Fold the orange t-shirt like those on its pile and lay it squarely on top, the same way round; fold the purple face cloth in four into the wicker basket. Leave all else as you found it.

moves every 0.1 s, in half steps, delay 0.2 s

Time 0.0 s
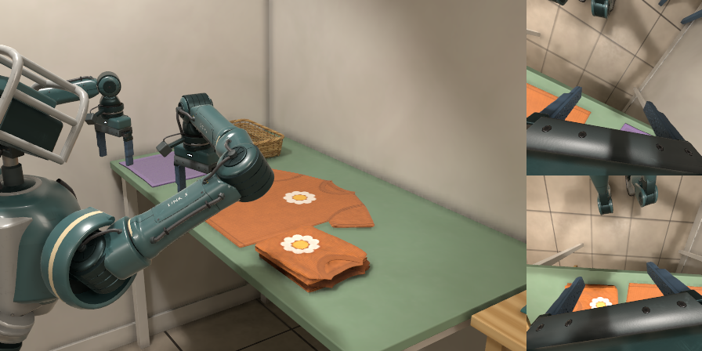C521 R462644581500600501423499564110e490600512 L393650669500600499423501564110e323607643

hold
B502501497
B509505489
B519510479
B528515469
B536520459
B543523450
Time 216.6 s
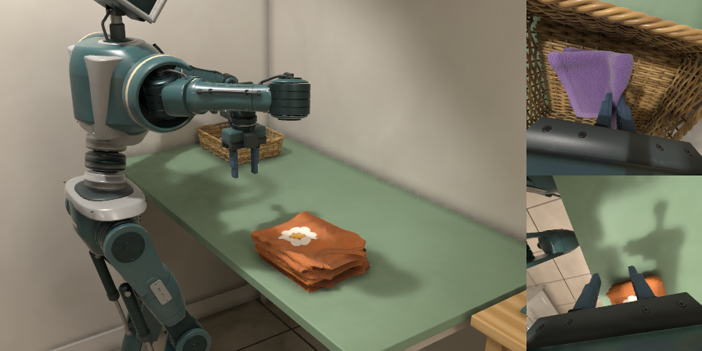C521 R486652642500600500585500553050e512582574 L469684818510599507446500584009e404608773

L495510509
L499504502
hold
hold
L499500502500500500527
hold
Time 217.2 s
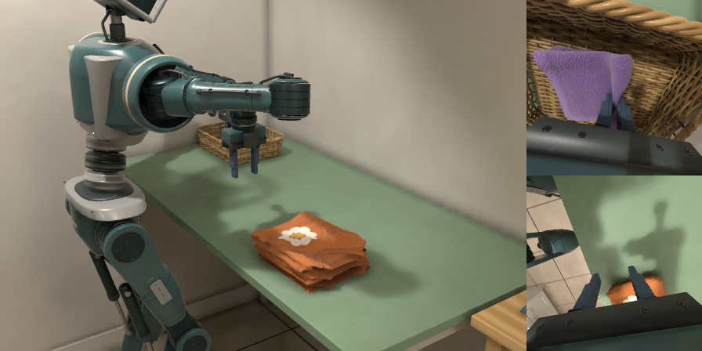C521 R486652642500600500585500553050e512582574 L468686819510599507446500584009e405609772

L499500502
L497500503
L497500503
L496500505
L495502509
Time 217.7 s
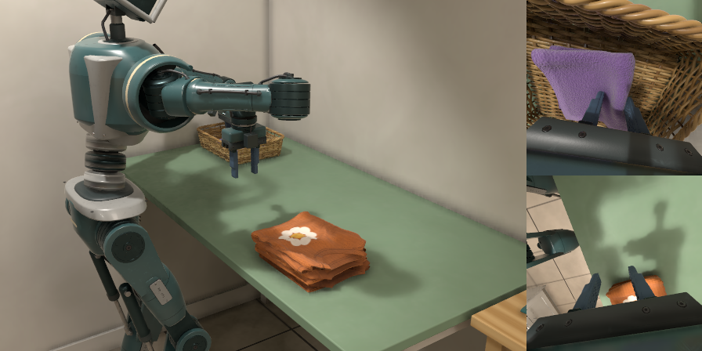C521 R486652642500600500585500553050e512582574 L468686820510599507446500584036e405609772

L493502510
L493502510
L492500512
L492500512
L493502510
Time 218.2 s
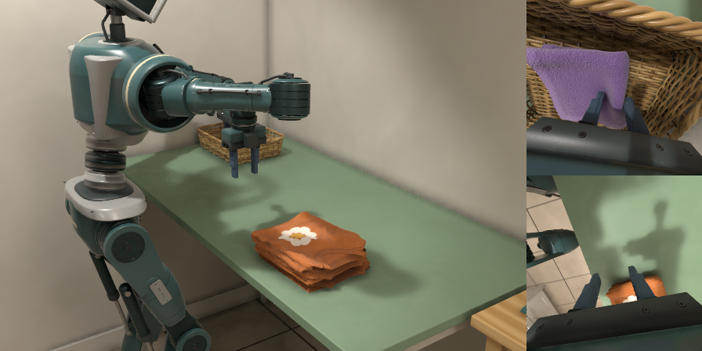C521 R486652642500600500585500553050e512582574 L466686823510599507446500584036e406610771

L493502510
L495500511
L495500509
L496498507
L496494507
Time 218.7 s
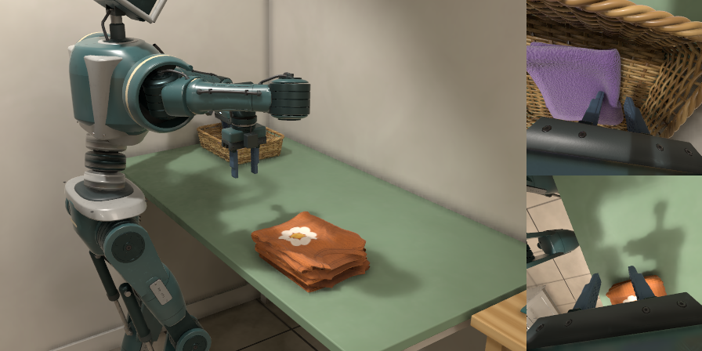C521 R486652642500600500585500553050e512582574 L464686825510599507446500584036e407610771

L496486505
L497478503
L499472502e490478512
L500468500
L501464498
